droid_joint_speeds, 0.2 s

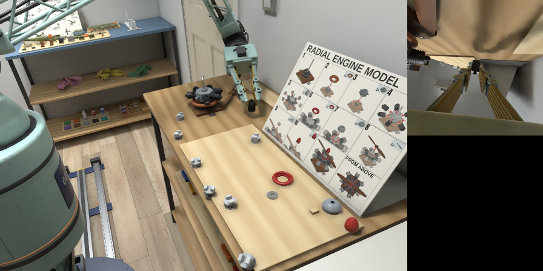R joints -27 70 77 -43 92 -22, 760 113 872, -26 -89 -37, 96 -29 2, 25. Torso joints 165. Camera 292 -753 1353, 26 80 -53, 93 -36 -9

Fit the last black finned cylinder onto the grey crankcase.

[0.05, -0.48, 0.43, 0.34, -0.56, 0.10, 0.87, 0.000]
